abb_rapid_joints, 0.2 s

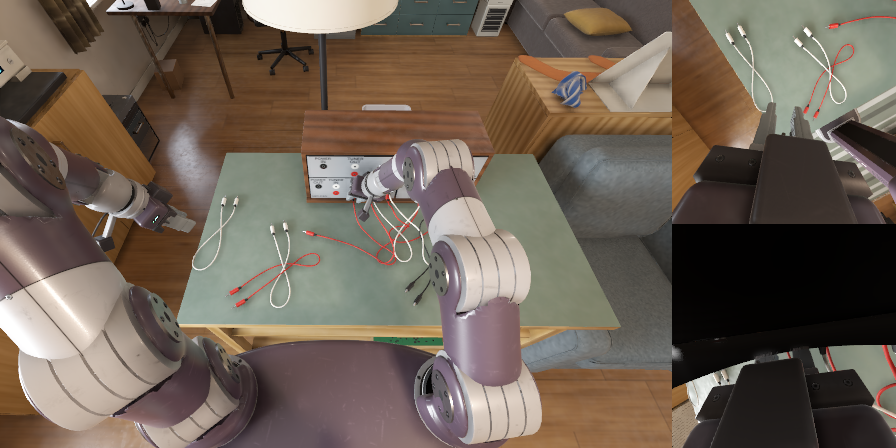R joints -7 50 25 70 69 17 -52, 635 -58 51, 41 32 -85, -1 -93 -36, 23. L joints 37 6 23 107 34 43 -103, 417 337 235, 29 -25 -92, -65 -76 0, 24. Torso joints 716. Base. Head 0 55. Camera 41 1 784, 56 0 -83, 0 -100 0
T_ROB_R: MoveAbsJ [-7.1,49.7,25.2,69.9,69.1,16.7,-51.8], vmax, fine, tool0;
T_ROB_R: g_MoveTo 23.4;
T_ROB_L: MoveAbsJ [36.9,6.4,23.2,107.0,34.2,42.8,-103.1], vmax, fine, tool0;
T_ROB_L: g_MoveTo 23.6;
Set_torso [716.4];
Set_base [0.0,0.0,0.0];
Set_head [-0.1,55.0];

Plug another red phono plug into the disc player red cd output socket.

T_ROB_R: MoveAbsJ [-6.9,46.2,25.4,73.4,67.7,16.6,-51.2], vmax, fine, tool0;
T_ROB_L: MoveAbsJ [36.9,6.4,23.2,107.1,34.2,42.8,-103.2], vmax, fine, tool0;
